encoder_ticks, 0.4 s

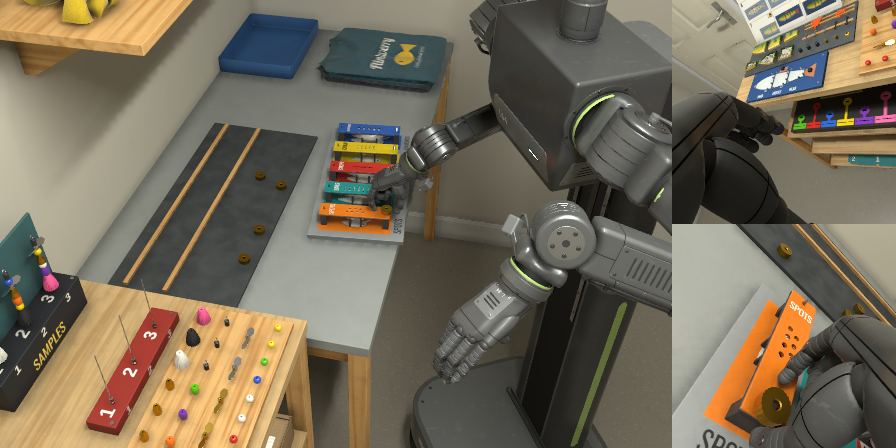R joints -40 20 -10 135 -20 -68 55, 273 -246 885, 1 1 -100, 88 -48 0, 24, tips 12 14 104, 13 64 105, 6 38 59, -9 34 52, -18 33 48. L joints 117 104 -102 136 -109 77 -137, 380 390 1194, 0 0 -100, -99 -17 0, 81, tips 13 10 103, 18 -89 104, 3 -90 105, -11 -90 102, -24 -88 86. Torso joints 860. Base. Camera 698 927 1963, -19 -72 -67, -96 27 -2
1594,2280,1939,3587,1818,1272,2673,24,12,14,104,13,64,105,6,38,59,-9,34,52,-18,33,48,3377,3231,892,3594,808,2926,486,81,13,10,103,18,-89,104,3,-90,105,-11,-90,102,-24,-88,86,860,0,0,2048

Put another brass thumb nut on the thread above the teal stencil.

1629,2298,1950,3625,1858,1207,2651,25,12,14,104,12,65,105,6,37,62,-9,34,54,-18,33,50,3377,3230,891,3594,807,2925,487,81,13,10,103,18,-89,104,3,-90,105,-11,-90,102,-24,-88,86,861,0,0,2048
